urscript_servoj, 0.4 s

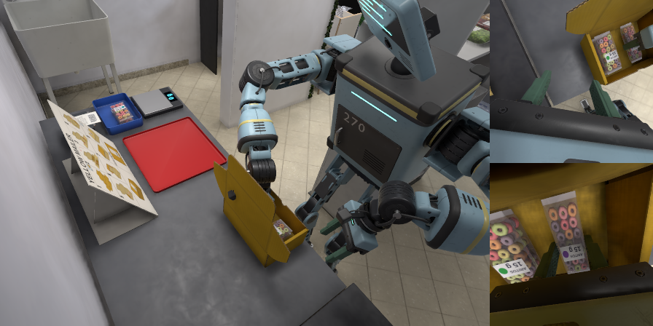R joints 111 11 -117 79 99 -65 65, 515 -46 889, 0 0 -100, 0 -100 0, 42. L joints 122 57 -101 116 87 -64 25, 499 218 1064, 35 -25 -90, -58 -81 0, 65. Torso joints 474. Base. Camera 936 369 1734, -45 -53 -72, -81 58 9
servoj([1.9357, 0.1898, -2.0375, 1.3753, 1.7287, -1.1358, 1.1380]) # right
rq_move(157) # right
servoj([2.1295, 0.9964, -1.7651, 2.0251, 1.5205, -1.1195, 0.4401]) # left
rq_move(104) # left
set_torso([0.474])
set_base([0.000, 0.000, 0.0000])

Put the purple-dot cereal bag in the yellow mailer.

servoj([1.9221, 0.1891, -2.0460, 1.3734, 1.7165, -1.1167, 1.1412]) # right
rq_move(103) # right
